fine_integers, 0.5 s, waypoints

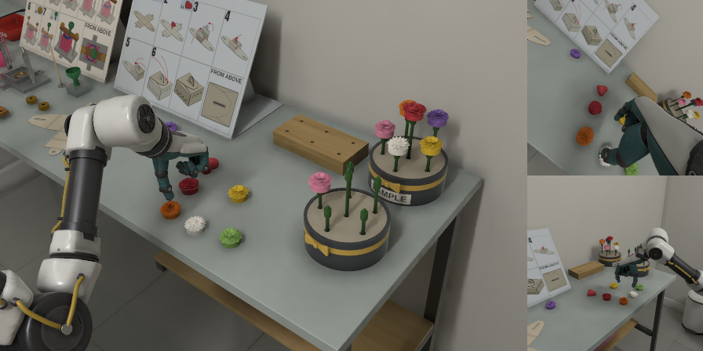R 477 -352 82, 0 0 -100, 98 -19 0, 36, tips 14 12 125, 15 82 125, 6 43 74, -10 40 66, -21 39 60. Base. Camera -220 -827 725, 72 32 -61, 37 -93 -5
47661,-35166,8230,24223,19997,17,3587,1441,1182,12465,1492,8221,12503,620,4318,7393,-979,3989,6586,-2144,3928,5977,0,0,0

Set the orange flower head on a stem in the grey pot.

47143,-31908,5920,24872,19156,-84,3583,1450,1185,12469,1494,8241,12504,621,4319,7404,-987,3992,6539,-2124,3930,5990,11,-2,-2
